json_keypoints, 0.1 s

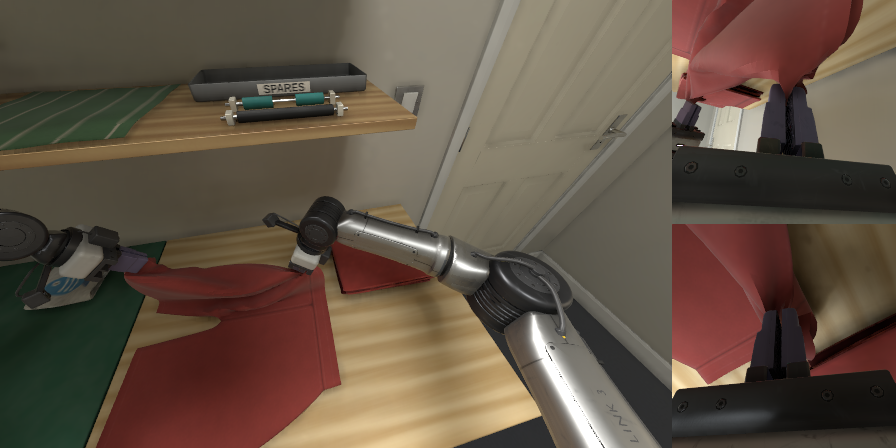R 559 90 151, 8 38 -92, 98 -18 1, 3. L 523 429 210, 32 -38 -87, 77 64 0, 4. Base. Head 0 45. Camera 241 0 606, 71 0 -71, 0 -100 0
{"right": {"points": [549.4, 44.1, 261.5, 547.4, 92.0, 150.9, 569.7, 87.8, 151.0]}, "left": {"points": [484.3, 475.2, 314.1, 532.0, 436.7, 210.3, 513.7, 421.6, 210.2]}, "base": [0.0, 0.0, 0.000], "head": [0.001, 0.784]}

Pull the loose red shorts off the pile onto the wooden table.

{"right": {"points": [536.7, 40.7, 264.3, 526.8, 87.5, 153.5, 551.4, 86.2, 153.5]}, "left": {"points": [462.4, 474.4, 318.1, 503.1, 429.1, 213.8, 481.1, 416.4, 213.9]}}
